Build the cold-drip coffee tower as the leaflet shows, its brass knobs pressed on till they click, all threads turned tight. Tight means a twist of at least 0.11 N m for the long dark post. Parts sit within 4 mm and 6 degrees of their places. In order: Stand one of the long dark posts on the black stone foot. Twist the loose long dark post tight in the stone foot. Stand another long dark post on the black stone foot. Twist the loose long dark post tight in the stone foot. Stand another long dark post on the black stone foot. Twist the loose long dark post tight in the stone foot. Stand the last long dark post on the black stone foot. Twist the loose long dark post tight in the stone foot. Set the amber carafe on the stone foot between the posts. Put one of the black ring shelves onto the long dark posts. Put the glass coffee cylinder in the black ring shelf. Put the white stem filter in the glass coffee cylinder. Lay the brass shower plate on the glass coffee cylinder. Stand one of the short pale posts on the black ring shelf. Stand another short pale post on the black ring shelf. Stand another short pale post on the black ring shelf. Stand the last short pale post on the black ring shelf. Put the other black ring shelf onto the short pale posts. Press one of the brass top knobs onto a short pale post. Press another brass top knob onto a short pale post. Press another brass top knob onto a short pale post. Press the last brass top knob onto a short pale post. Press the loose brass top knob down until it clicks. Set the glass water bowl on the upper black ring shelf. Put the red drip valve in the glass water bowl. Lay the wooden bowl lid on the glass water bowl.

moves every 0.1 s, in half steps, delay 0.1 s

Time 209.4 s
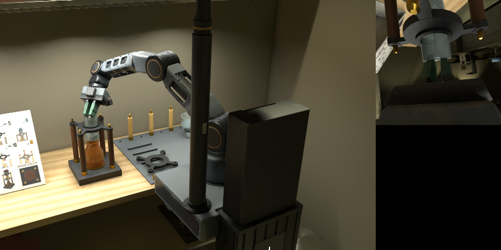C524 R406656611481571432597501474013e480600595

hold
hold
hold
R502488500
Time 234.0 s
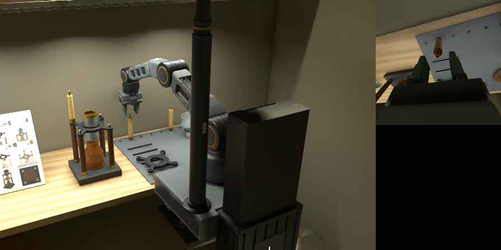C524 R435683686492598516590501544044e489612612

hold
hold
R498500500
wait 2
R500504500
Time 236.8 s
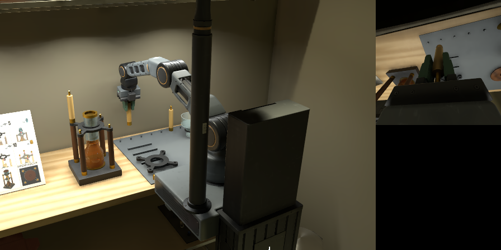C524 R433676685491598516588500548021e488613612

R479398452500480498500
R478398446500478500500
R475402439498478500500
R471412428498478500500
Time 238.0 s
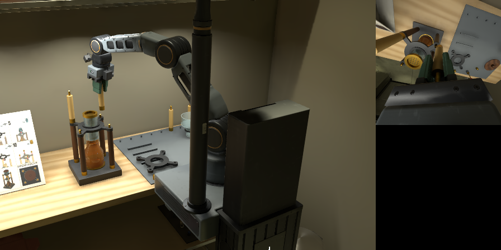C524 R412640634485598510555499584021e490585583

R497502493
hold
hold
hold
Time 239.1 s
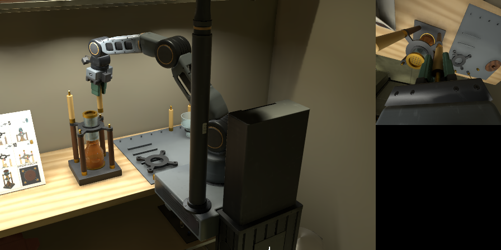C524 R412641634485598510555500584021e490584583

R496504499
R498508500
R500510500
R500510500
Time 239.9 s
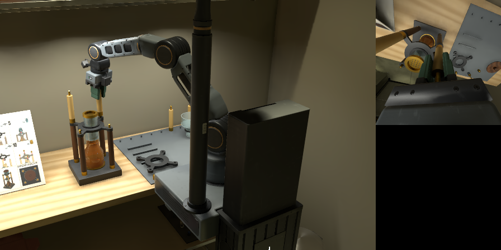C524 R411645634485598510555499584021e489585583

R500510500
R502510500
R502510500
R500512500
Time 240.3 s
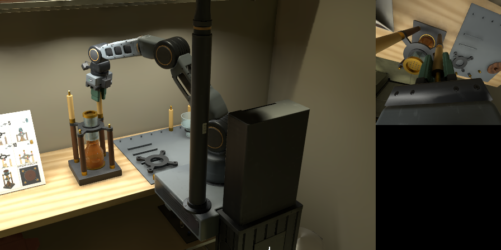C524 R411647634485598510555500584021e489585583

R500516500
R500500502500500500500
hold
hold
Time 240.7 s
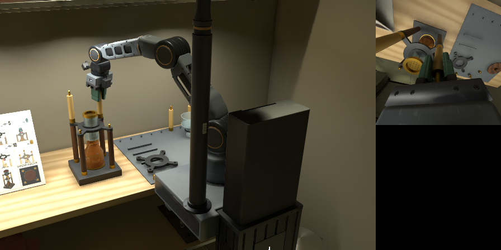C524 R411647634485598510554500584021e489585583

hold
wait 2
R500500500500500498515
hold
hold
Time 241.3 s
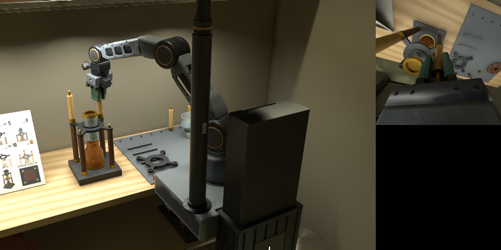C524 R411647634485598510555499584021e489585583

hold
hold
hold
hold
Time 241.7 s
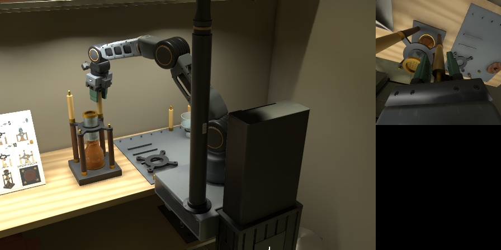C524 R411647634485598510555499584036e489585583

R505476497
R507448493
R510432491
R511432494
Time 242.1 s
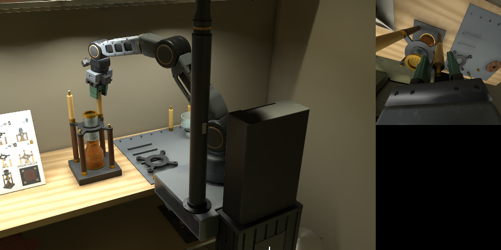C524 R412639633485598510555499584036e491583582

R518442503498504500500
R526452514500510502500
R543480537502514502500
R559508560502516502508
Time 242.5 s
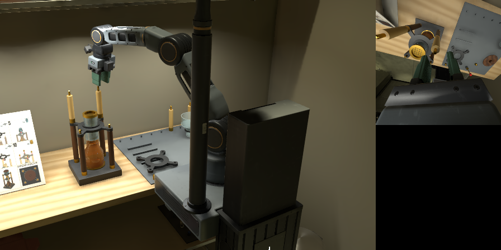C524 R417627635485598511559500581036e495581581

R571536576500516500500
R574556583500514500500
R571564585502514502500
R570566582502514502500
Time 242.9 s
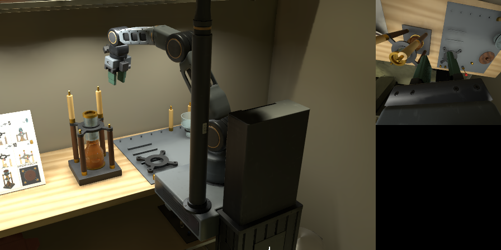C524 R432636652485598513568500574042e500581587

R572566583502514500500
R571566585502514500500
R570566582502514500500
R570564582502514500500
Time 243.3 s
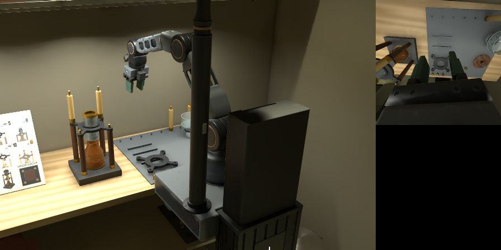C524 R448651671486598516575500566044e503585597

R572564583502514500500
R572566583502516500500
R572564583504514501500
R572562583504514501500
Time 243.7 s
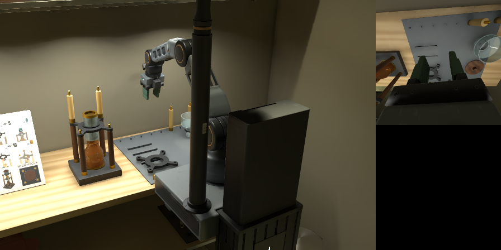C524 R462664687487598518581500558044e505592606

R572562583502514502500
R570562580502514502500
R556550564502512500500
R539534545502508500500
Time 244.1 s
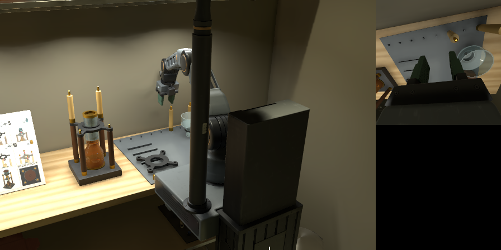C524 R479680708488597520588501548044e511608621

R520516524
R507504509
hold
hold
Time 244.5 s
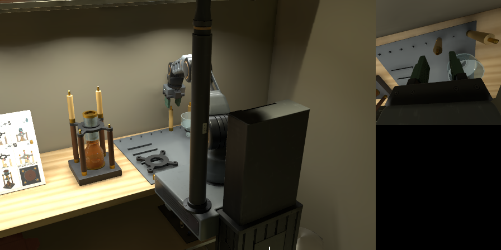C524 R483683712488597521589500546044e512611623

R498500500
hold
hold
R498500500
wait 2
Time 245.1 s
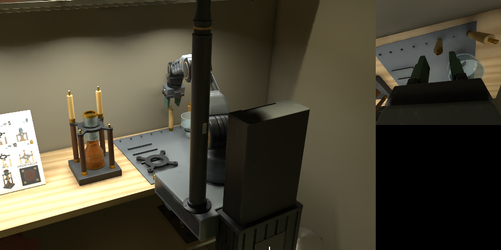C524 R483683712489597522589500546044e512611623

hold
R497522506
R496544512502500500500
R493558515
R493556515
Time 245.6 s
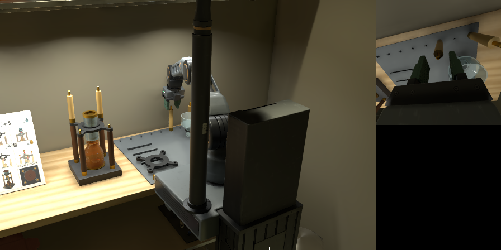C524 R482689714488597522589500546044e511617626

R494546511
R497530508500500500460
R498514502500500500460
R500504500500500500460
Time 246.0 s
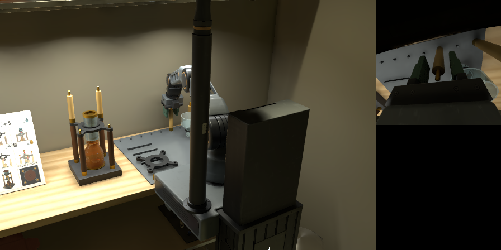C524 R481698716489597522589500546044e510624628

hold
hold
R500500500500500500462
hold
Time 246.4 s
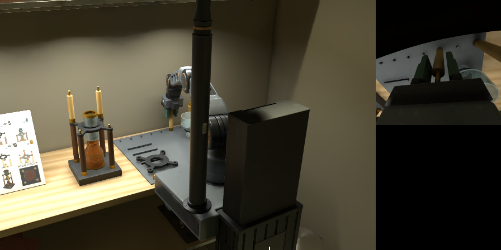C524 R481698716489597522589500546029e510624628

hold
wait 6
R502500500
hold
hold
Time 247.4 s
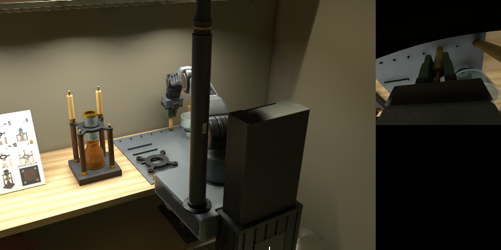C524 R481698716488597522589500546021e510624628

hold
R500472500
R500442500
R500422500
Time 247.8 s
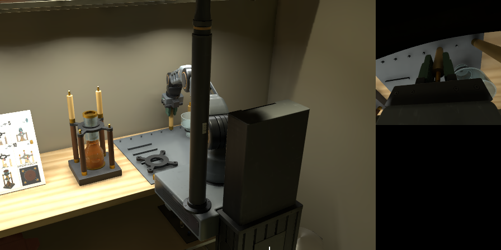C524 R481692716488597522589500546021e510621627

R500422498
R496434489500498500500
R488446476500494500500
R472450447500488500500
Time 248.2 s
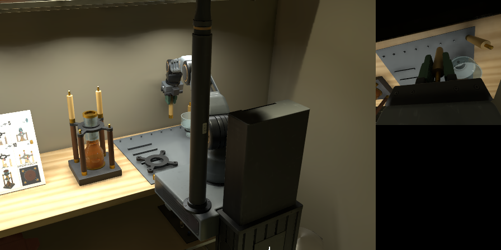C524 R481679714488597522588500547021e511615625

R458446420500484500500
R451446403500484500500
R448452396498484500500
R448456396498482500500
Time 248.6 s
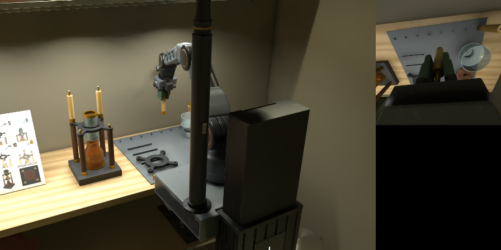C524 R470666693485597521581500558021e509592609

R448454396498482500500
R446454396498482500500
R446456396500484500500
R446456396500484500500
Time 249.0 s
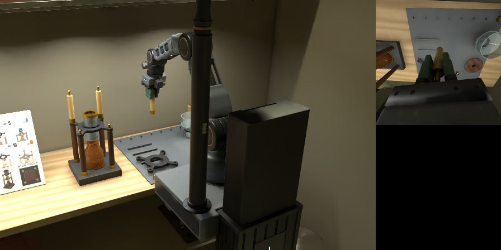C524 R459656670483597519573499568021e509580592

R446456396498482500500
R446456396498482500500
R448456398498482500500
R448454396498484500500
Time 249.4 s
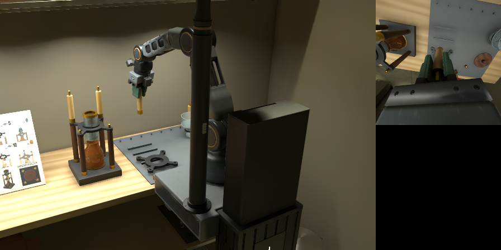C524 R447647647481597516563499578021e511573578

R446454396500484500500
R444456398500482500500
R442458397498482500500
R435466400498482502500
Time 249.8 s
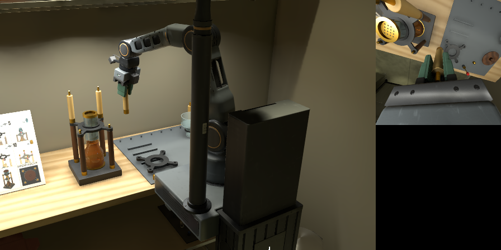C524 R435637623479597514552499585021e513570568

R424476405500482502500
R413490413500480500500
R403504423498480500500
R397520437498480500500
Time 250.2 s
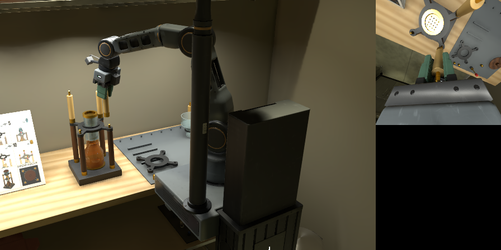C524 R418634603478597510539500592021e506572566

R399530451500482502500
R418528468500486502500
R444522481500492502500
R471512491500496502500
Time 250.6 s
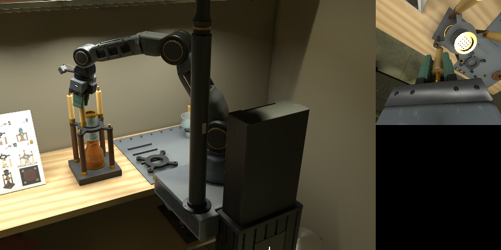C524 R400640595476597507530500596021e492578567

R490504498
R498500502500500500500
hold
hold
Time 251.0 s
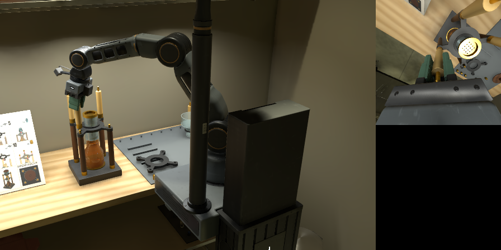C524 R399641595476597507529500596021e491579567

R502502500
R502504498
R502506498
R500508500
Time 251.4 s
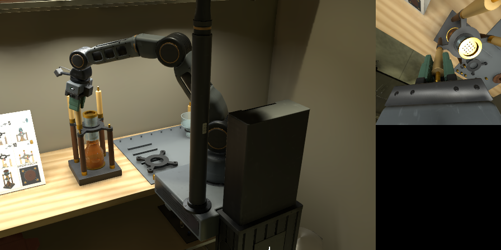C524 R399642595476597507529500596021e491579567

R500510500
R500512500
R500512500
R500514502
